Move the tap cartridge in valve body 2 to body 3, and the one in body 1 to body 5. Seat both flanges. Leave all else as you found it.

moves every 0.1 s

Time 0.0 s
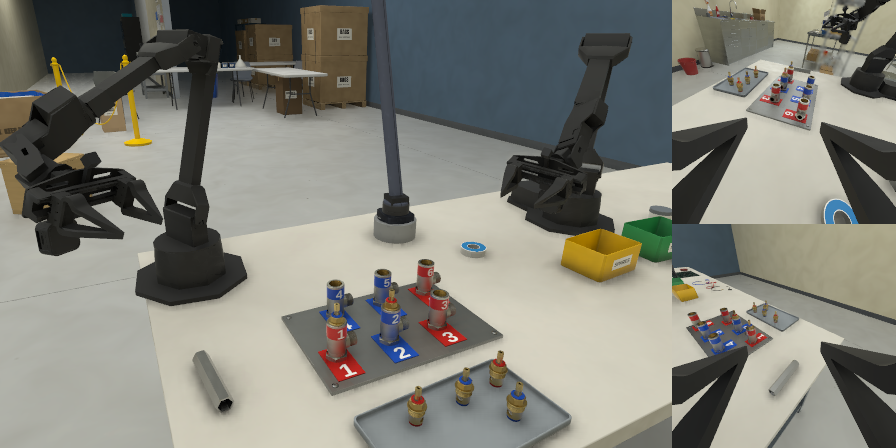C522 R437558385585538462464489408066 L582573455428538442439505579066

R500497499499500500500 L499494499499500501500
R506498500
R515499501
R532502503501497502500
R550505506505493504500
R562507509512485509500
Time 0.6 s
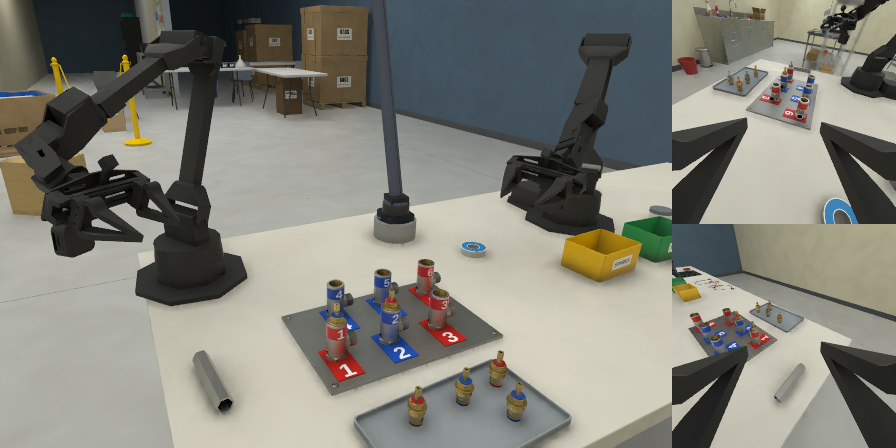C522 R442559386585539464465490407066 L582573455428538442439505579066

R568507511518478514471
R568507513522472522500
R566507512521469529500
R564508511517468535500
R563508509511468539500
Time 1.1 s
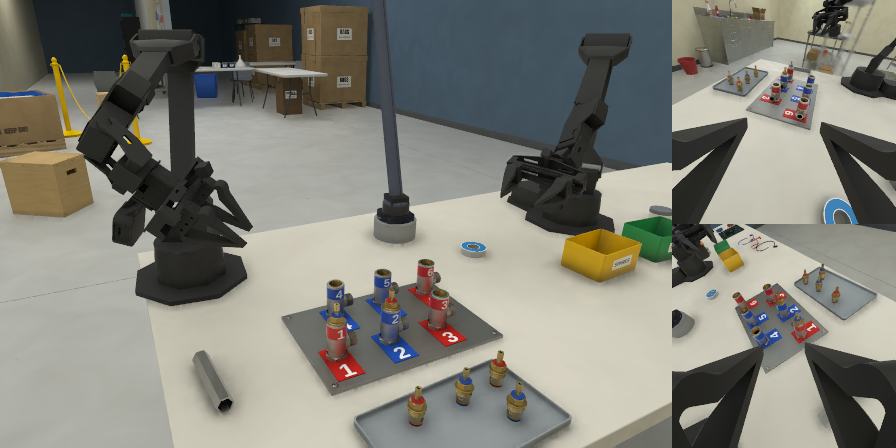C522 R472564392572568513500518402037 L582573455428538442439505579066

R563508506502469541500
R563508504494470541500
R564508503486472537500
R565508503480475531500
R566508502476478523500
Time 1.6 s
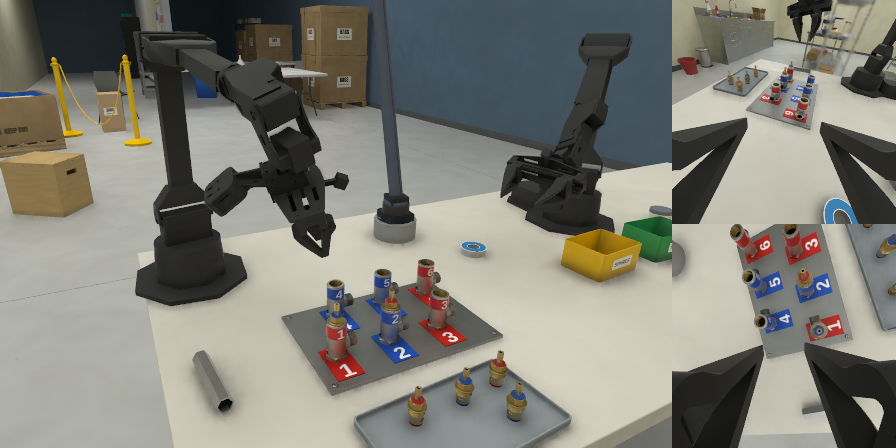C522 R494569395522593528524523406037 L582573455428538442439505579066

R566510501474481516500
R559513500478485509500
R548517499483489504500
R532518498489494501500
R518516497
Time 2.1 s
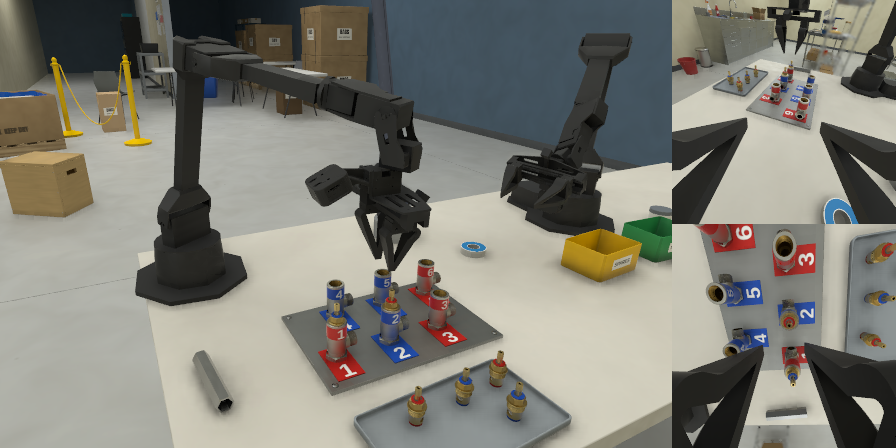C522 R518578398498600502543503410037 L582573455428538442439505579066

R509512496
R504510498
R502508499
hold
hold
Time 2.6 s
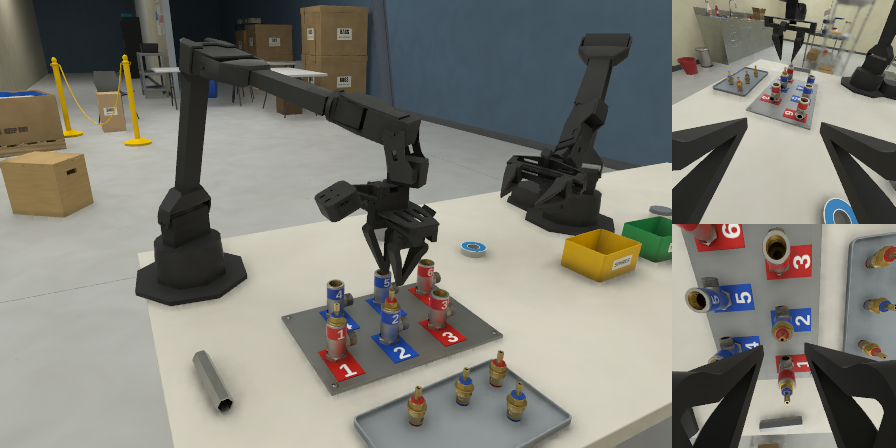C522 R520582397499600500544500410037 L582573455428538442439505579066

hold
R501499500
R502504501499499499500
R503510502499499498500
R503516503
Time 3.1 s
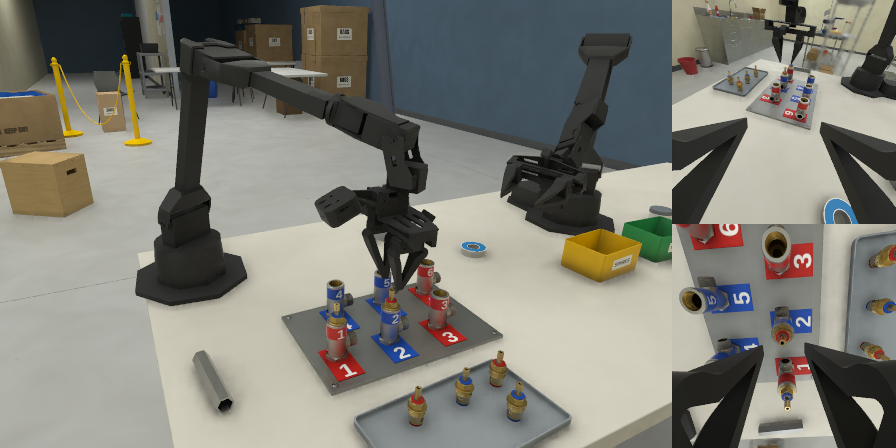C522 R520585397500600499544500410037 L582573455428538442439505579066

R504518503500499497500
R503517502
R503515501500499498500
R502511500
R502508500
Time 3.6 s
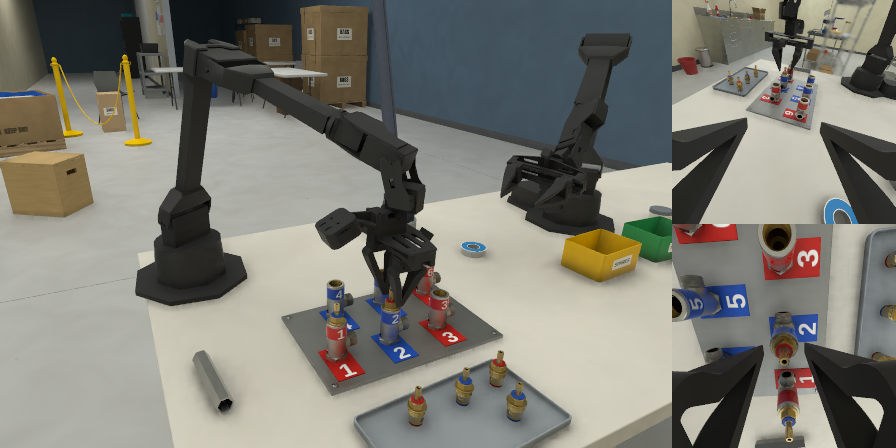C522 R521592398501600500545499411037 L582573455428538442439505579066

hold
hold
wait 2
R502496499
R502493499499500499463
hold
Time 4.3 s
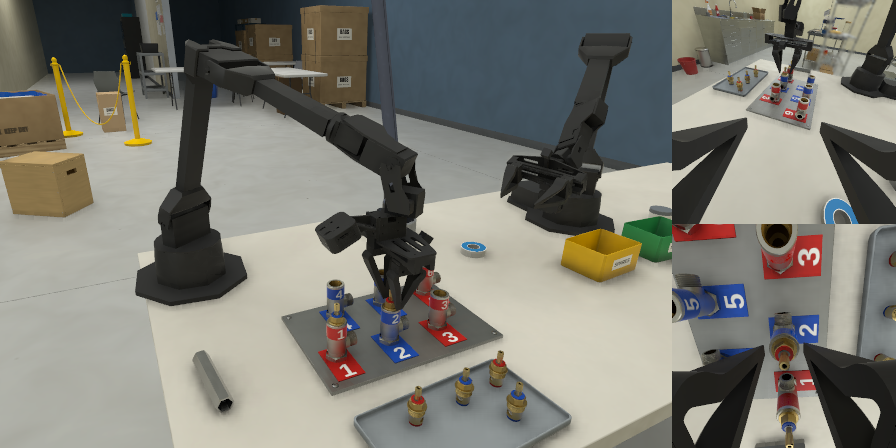C522 R521593398501600500545499411030 L582573455428538442439505579066

hold
hold
hold
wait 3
R503493500499476499500
R503493500499453499500
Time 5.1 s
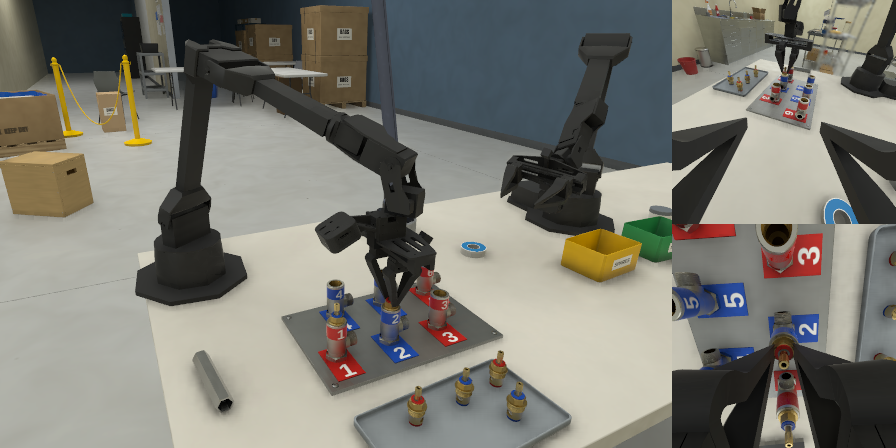C522 R520593398501600500545499411016 L582573455428538442439505579066

R503493500499433499500
R502492500499428499500
R502492501499428499500
R502492501499429499500
R502492501499429499500
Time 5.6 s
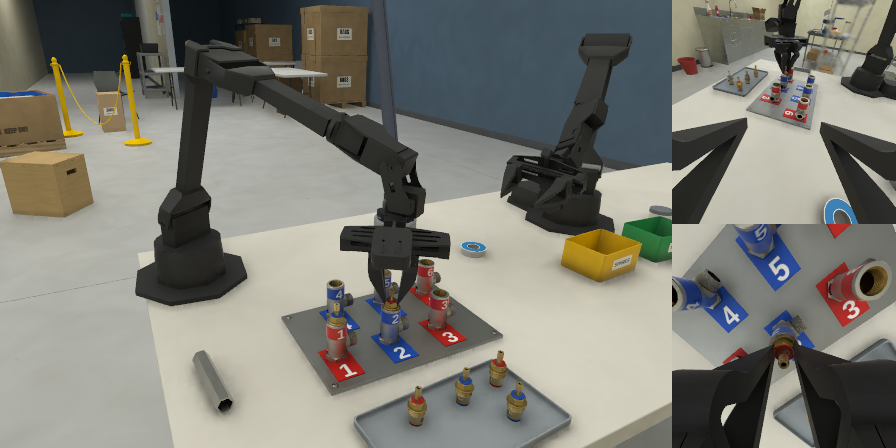C522 R521593397501600500600499495016 L582573455428538442439505579066

R501492501499429500500
R501492501498430500500
R500491501498430500500
R500491500498430500500
R500491500499429500500
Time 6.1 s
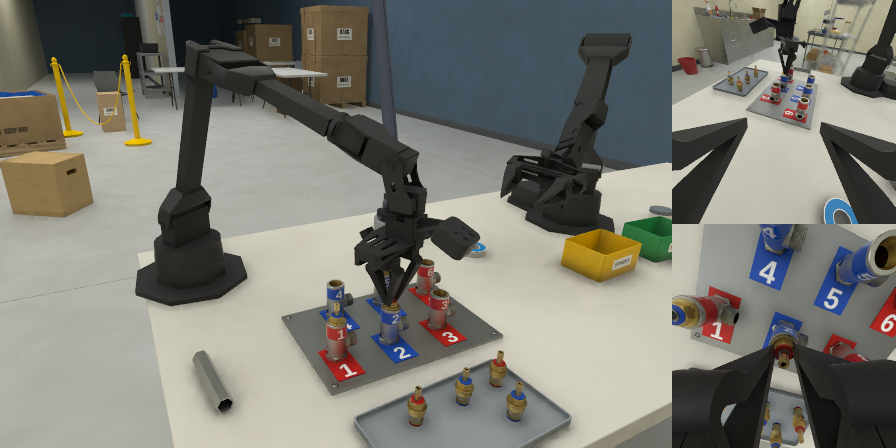C522 R521593397502600500563499578016 L582573455428538442439505579066

R499491500498429500500
R499491499498430500500
R499491499498430500500
R499491499498430499500
R499491498498430499500
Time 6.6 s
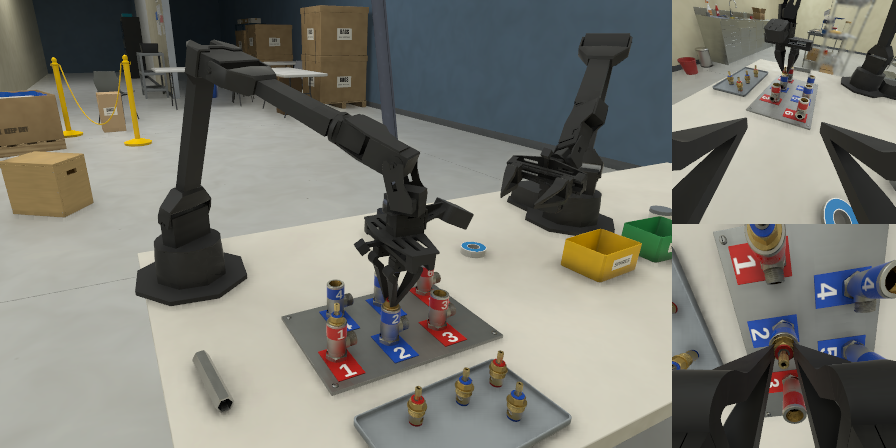C522 R521592398501600500463500593016 L582573455428538442439505579066

R499491498498430499500
R500490498498430499500
R500490497498430499500
R501490497498430498500
R501490497498430498500
